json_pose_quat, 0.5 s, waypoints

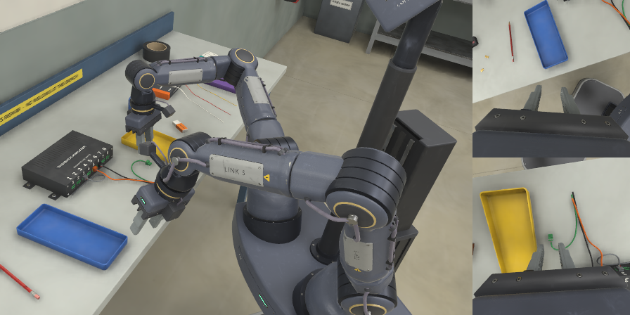R 330 -460 59, -7 8 -99, 73 68 0, 29. L 435 -64 163, 29 -21 -93, -91 -37 -20, 39. Camera 626 579 854, -40 -70 -59, -91 39 16
{"right": {"position": [0.330, -0.460, 0.059], "rotation": [0.047, -0.400, -0.915, -0.023], "gripper": 0.029}, "left": {"position": [0.435, -0.064, 0.163], "rotation": [0.003, 0.807, -0.561, 0.184], "gripper": 0.039}}

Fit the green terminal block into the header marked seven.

{"right": {"position": [0.330, -0.460, 0.041], "rotation": [0.049, -0.394, -0.918, -0.022]}}
